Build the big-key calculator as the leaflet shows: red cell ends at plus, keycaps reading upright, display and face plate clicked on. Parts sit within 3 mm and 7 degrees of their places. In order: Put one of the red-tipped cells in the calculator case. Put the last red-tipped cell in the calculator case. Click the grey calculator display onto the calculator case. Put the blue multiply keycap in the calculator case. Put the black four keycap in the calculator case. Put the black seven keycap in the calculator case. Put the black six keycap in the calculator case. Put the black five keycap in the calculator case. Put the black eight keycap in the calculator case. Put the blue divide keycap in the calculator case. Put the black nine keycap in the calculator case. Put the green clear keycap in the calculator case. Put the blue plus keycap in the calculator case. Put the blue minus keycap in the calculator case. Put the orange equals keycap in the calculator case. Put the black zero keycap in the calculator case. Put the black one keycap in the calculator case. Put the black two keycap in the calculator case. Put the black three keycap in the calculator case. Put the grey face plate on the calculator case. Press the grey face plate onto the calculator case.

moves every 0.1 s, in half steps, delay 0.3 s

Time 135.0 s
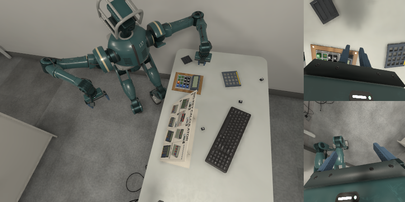C563 R383742372499600500410499455110e320682412 L568761451507598519595499469028e565711511

B554505430
B550505435
B543505445
B532504459
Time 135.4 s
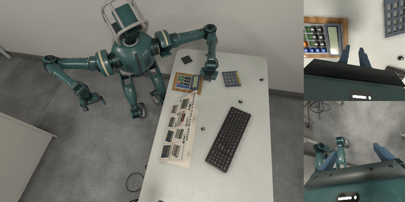C563 R375742364499600500404499473110e322682417 L572762408510598517587499451028e581711466

B519502476
hold
hold
hold
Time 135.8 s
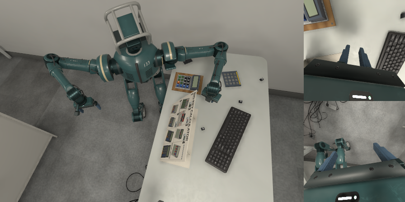C563 R369742360499600501401499487110e323682419 L570762374513598516579500439028e586711435

hold
hold
hold
L517492509502504498500
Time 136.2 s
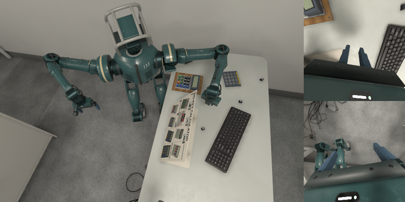C563 R368742360499600500401499488110e323682419 L570762373513598515579499439028e586711435

L537486520505508497500
L566486533505512495500
L588490544507514493500
L605496553507514493500
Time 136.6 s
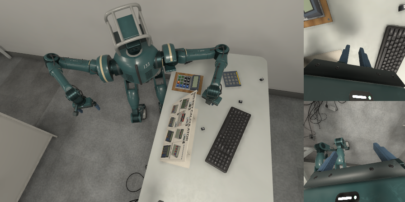C563 R368742360499600500401499488110e323682419 L573760375514598516577499436028e586711437

L610498558507514493500
L614500558507514493500
L615502556507514491500
L613504556507514491500e492502537
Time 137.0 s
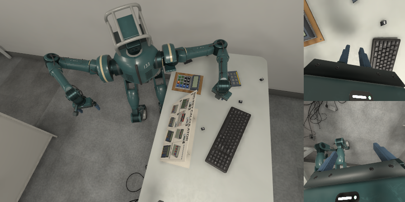C563 R368742360499600500401499488110e323682419 L593759385520596519570500429028e585710449

L613504556506514491500
L614506558505512493500
L614508558506512491500
L615510556506514491500
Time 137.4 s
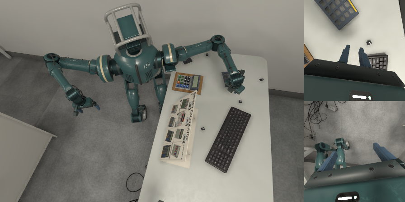C563 R368742360499600500401499488110e323682419 L617760397527594522563500422028e583710457

L615510556506514491500
L615512556506514491500
L613516554506514491500e506508487
L613520552506514489500
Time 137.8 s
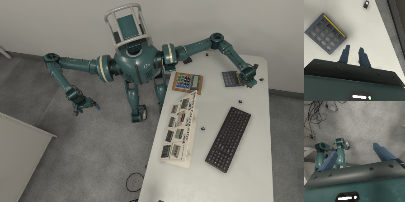C563 R368742360499600500401499488110e323682419 L641761409534591523556500417028e582708459

L612524550504516488500
L602530548504516490500
L589536542504514490500
L563538526504510490500
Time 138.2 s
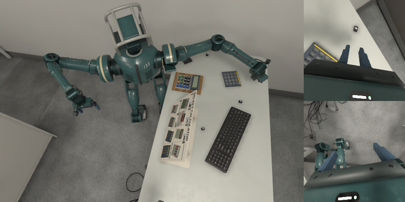C563 R368742360499600500401499488110e323682419 L664766421541588522547500412028e584709454

L539536512501508492500
L516524502
L504510501500502498500
hold
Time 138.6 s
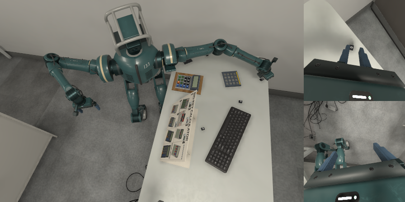C563 R368742360499600500401499488110e323682419 L678773427547586521540500408028e585711446

L500500498
L500502500
L499510506500498500500
L498518512500496500500
L498530510
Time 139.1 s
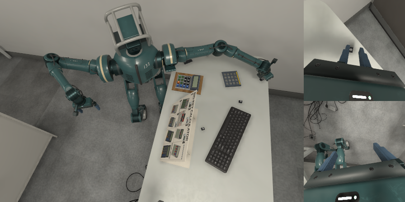C563 R368742360499600500401499488110e323682419 L679774427548585520539500408028e585711445

L499536508500498502500
L499530504
L500516500500500500484
hold
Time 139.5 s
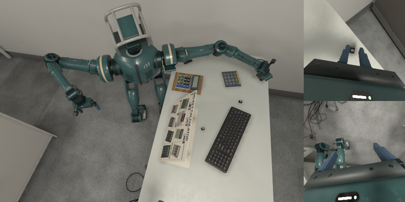C563 R368742360499600500401499488110e323682419 L679779429548585521541500409028e586712444

hold
L500500500
L500498500
L500480500
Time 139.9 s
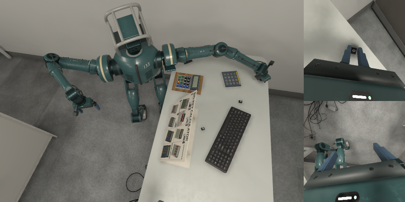C563 R368742360499600500401499488110e323682419 L679782429547585521541500409016e586713443

L498456498
L493426495
L483404489498498498500
L467394479499496496500
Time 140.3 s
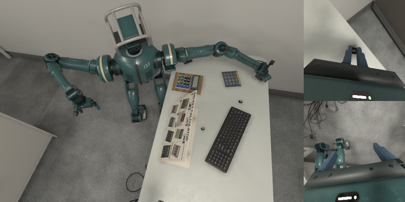C563 R368742360499600500401499488110e323682419 L678778429547585521541500409015e585712445

L447398465499494494500e486492552
L425418450499492492500e487498545
L410446443497492491500
L410488443497492491500
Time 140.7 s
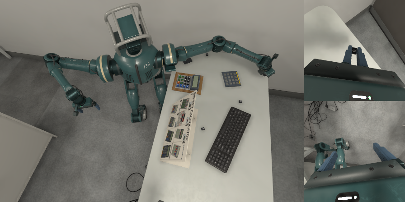C563 R368742360499600500401499488110e323682419 L672757425549584522543498410015e583709456

L421526451499492492500
L447550465499494496500
L474552484
L491534494500498500500
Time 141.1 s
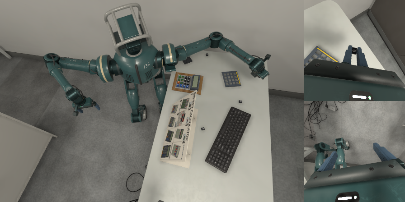C563 R368742360499600500401499488110e323682419 L654752414554581523548493412015e581708462

hold
hold
L500500502500500502500
hold
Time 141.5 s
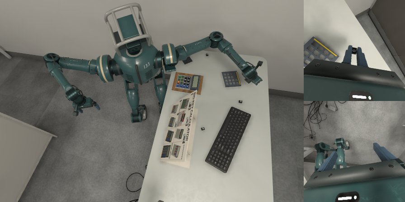C563 R368742360499600500401499488110e323682419 L651759412555580524549493413015e581708461

hold
hold
hold
L500500502
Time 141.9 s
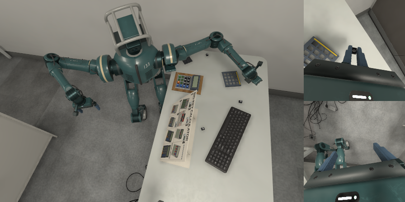C563 R368742360499600500401499488110e323682419 L651759412554581524549493413015e581708461

hold
L500500502
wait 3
B501499503
B505496511
B511491522
B517486534
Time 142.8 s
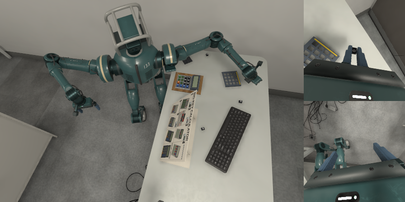C563 R368742360499600500401499488110e323682418 L651759413554581524549493413015e581708462

B523482544
B528479554
B533476563
B537474571
